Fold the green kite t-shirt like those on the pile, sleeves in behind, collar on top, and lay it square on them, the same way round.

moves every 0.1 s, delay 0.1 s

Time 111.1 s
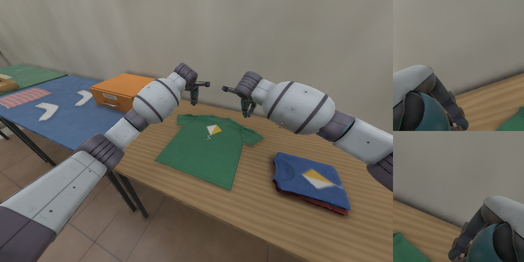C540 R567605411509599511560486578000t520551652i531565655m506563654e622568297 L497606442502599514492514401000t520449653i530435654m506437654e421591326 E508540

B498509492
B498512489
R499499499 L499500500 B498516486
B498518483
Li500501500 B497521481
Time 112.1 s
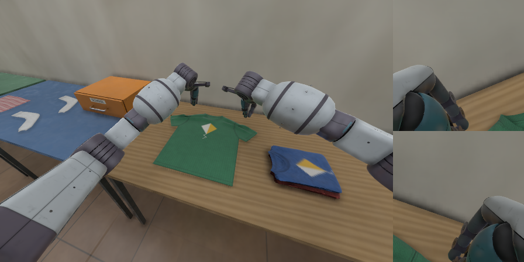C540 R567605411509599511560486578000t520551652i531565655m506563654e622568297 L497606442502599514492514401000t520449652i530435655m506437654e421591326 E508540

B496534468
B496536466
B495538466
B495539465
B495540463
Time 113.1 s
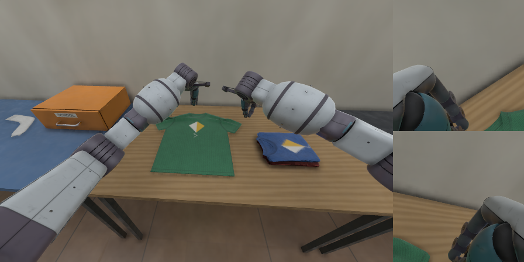C540 R567605411508599511560486578000t520551652i531565655m506563654e622568297 L497606442501599514492514401000t520449652i530435654m506437654e421591326 E508540

B495541462
B495540462
B496539463
B496538465
B496537466
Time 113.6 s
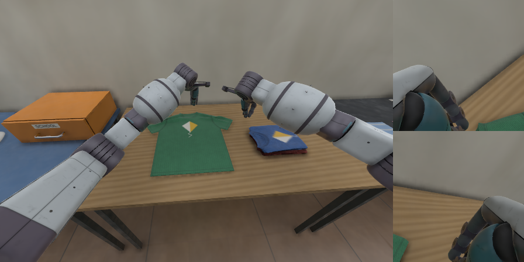C540 R567605411509599511560486578000t520551652i531565655m506563654e622568297 L497606442502599514492514401000t520449652i530435654m506437654e421591326 E508540

B496536467
B496534469
B496531471
B496529473
B496527475
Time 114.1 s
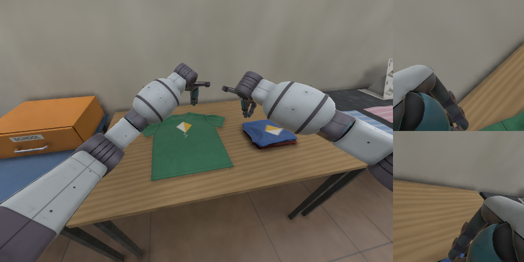C540 R567605411509599511560486578000t520551652i531565655m506563654e622568296 L497606442502599514492514401000t520449652i530435654m506437654e421591326 E508540

B497525477
B497522479
B497520482
B498517485
B498514487
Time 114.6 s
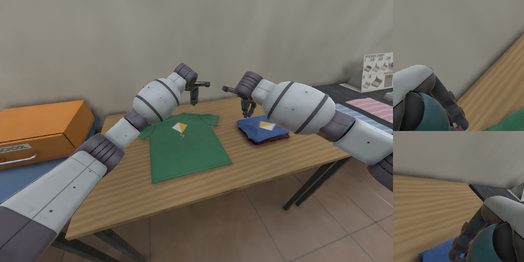C540 R567605411509599511560486578000t520551652i531565655m506563654e622568297 L497606442502599514492514401000t520449652i530435654m506437654e421591326 E508540

B499510490
B499507493
B499504496
hold
hold
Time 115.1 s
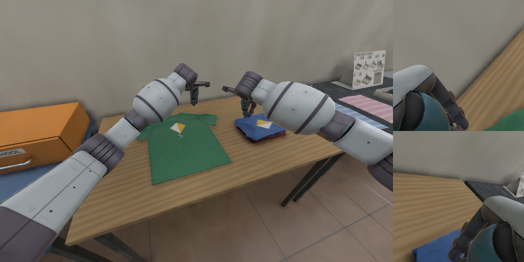C540 R567605411509599511560486578000t520551652i531565655m506563654e622568297 L497606442502599514492514401000t520449652i530435654m506437654e421591326 E508540

hold
hold
R495499495500501500500t501500500i500499500m500501500 L495500500500502500500t501499500i500501500m500499500
R488497489500502500500t500487502i501512502m500513502 L490499499500504500500t501512502i500488502m500491501
R480495483500503500500t501474502i500529502m500528503 L483498497499506500500t501525502i501472502m499469502
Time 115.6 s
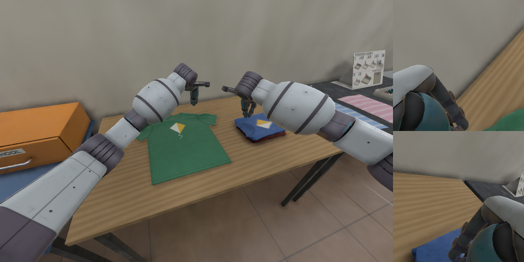C540 R566605410509599511561486578000t520551652i531565655m506564654e622568297 L496606442502599514491514401000t520449653i530435655m506437654e420591325 E508540

R474494478499503501500t500461501i499537501m500539501 L479498496499508500500t500539501i500462500m500466501
R468494472498504501500t500469499i499523499m500527498e490501507 L474498497499511500500t500531499i499473498
R463493468498506501500t500482498i499514497m500515497e486501510 L471498497499513500500t500517499i499486498m500484499
R460493466499506501500t500495499e482502512 L470498496499513500500t500505499m500491499
R459495466498506500500e480505512 L470499496499513500500i500498500
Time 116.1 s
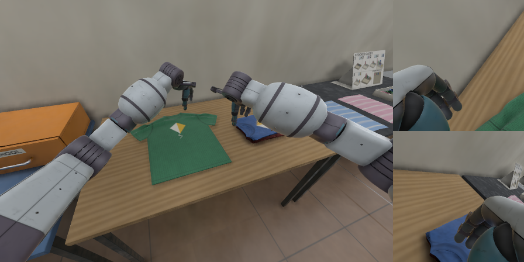C540 R552602398508599510567487574073t521510653i530602655m506604655e618570299 L485605440503599512474513404072t521490654i530396655m506399655e410590323 E508540

R459496466498506500500i500501500e479497515 L471499496498513500500
R459497466498506501500e481482517 L471499496498514500500
R458497467497506501500t501500500e483460520 L472499496498514500500
R457497467497506501500e481445522 L473499496499514500500
R458497467497506501500e477443521 L475500496499514501500
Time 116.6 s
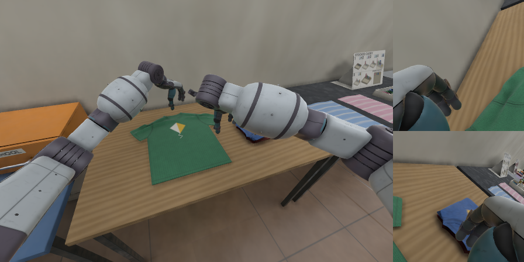C540 R531600380507599508574490566076t521509653i530606654m506606654e609563307 L470605438504599509452510413076t521490653i530394655m506394655e398588319 E508540

R459498467497506501500e472449519 L475500496498514501500
R459498468498507501500e466455518 L476498497498514500500
R458500468498507501500e461462517 L477500497498513500500
R457502468497507501500e459468515 L478502497498513501500
R457506469497508502500e458475513 L480505497498512501500
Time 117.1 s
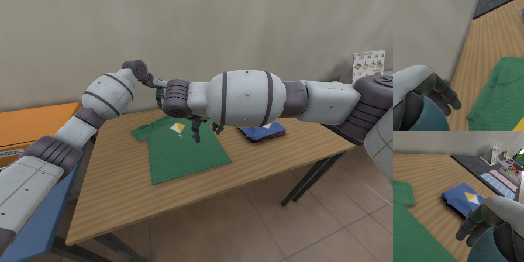C540 R509600363506600506582492557076t521509653i530606654m506606654e594539317 L458604436505600506431508428076t521490653i530394655m506394655e392585317 E508540

R458511471498508502500e453476512 L481508497499511501500
R459518472498508502500e450472510 L482513497499511502500
R461522473498508501500e452480508 L483517497499511502500e499499501
R463522474498508501500e457500507 L485516498499510501500
R467522477498507502500e465515506 L488516498499509501500
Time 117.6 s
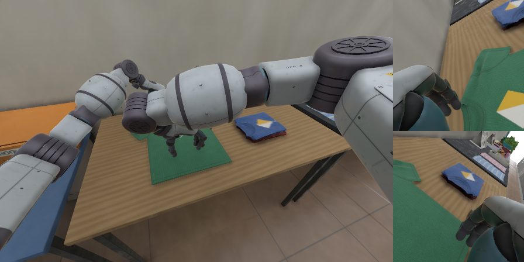C540 R488606347504600503589495545076t522509653i530606654m506606654e570526322 L448609434503600503417504444076t521490653i530394655m506394655e391583317 E508540

R473522481498505502500 L491516498499507502500
R480516487499504501500 L493511499499506502500
R485511491499503501500 L495507499499504501500
R492506495 L498504499
R498502498
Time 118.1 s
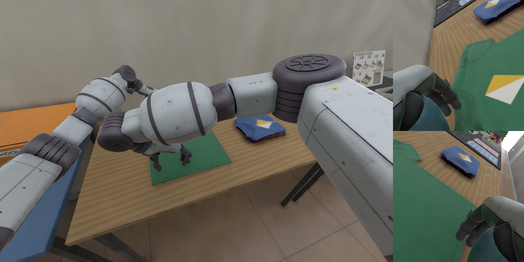C540 R475616338502600501593498537076t522509653i530606654m506606654e555534324 L443617433502600501411502455076t521490653i530394655m506394655e392583318 E508540

hold
hold
hold
hold
R499500500 L499500500
R498500500
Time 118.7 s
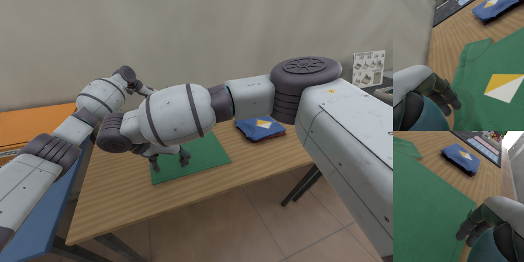C540 R474617338501600500593498537076t522509653i530606654m506606654e555535325 L443617433501600501411502455076t521490653i530394655m506394655e392584318 E508540

L499500500
hold
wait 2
R500501501 L500501499
R500503501 L501503498
R500506501 L501506497
